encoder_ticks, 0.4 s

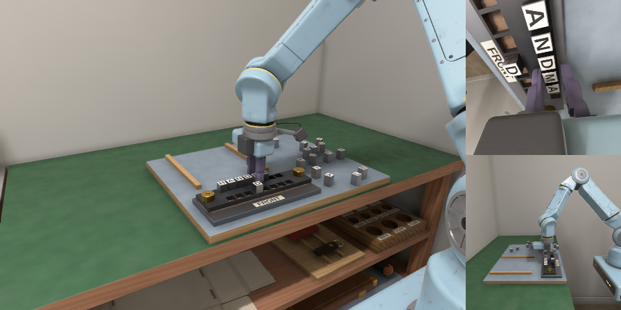R joints 31 38 46 120 -55 46 -57, 489 30 61, 1 0 -100, 100 0 1, 21. Torso joints 526. Camera -37 391 363, 81 -46 -37, -50 -87 0
2396,2476,2573,3416,1417,2575,1397,21,526

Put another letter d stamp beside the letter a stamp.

2407,2463,2586,3412,1432,2591,1380,21,526
